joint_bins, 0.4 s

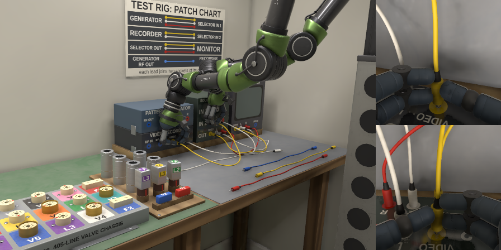R joints -40 27 52 -36 -100 -56, 510 47 99, 5 -1 -100, -11 99 -2, 4, tips 0 -12 126, 12 9 129, -12 9 130. L joints 5 6 76 -20 -72 -96, 513 249 50, 7 -35 -94, 14 93 -33, 4, tips 0 10 126, 12 -11 129, -12 -11 130. Torso joints 757. Base. Camera -470 1099 413, 72 -66 -21, -67 -74 3

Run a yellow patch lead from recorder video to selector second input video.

132 139 110 128 136 129 0 128 128 128 128 128 128 128 128 128 128 138 116 128 130 129 0 128 128 128 128 128 128 128 128 128 128 128 128 128
